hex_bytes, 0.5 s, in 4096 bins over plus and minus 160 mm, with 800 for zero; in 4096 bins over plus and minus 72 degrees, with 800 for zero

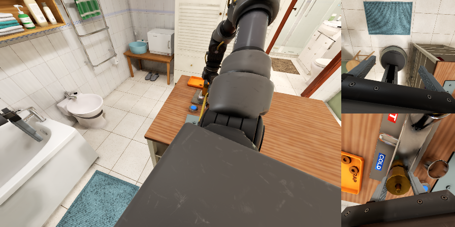R 222 453 647, 0 100 0, 18 0 -98, 51. L -354 257 121, 0 100 0, 52 0 86, 110. Base. Head -59 46. Camera 542, 0 72 70, 100 0 0

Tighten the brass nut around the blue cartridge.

7FA8048048067FFEAEA13800800800800800800000800800800800800
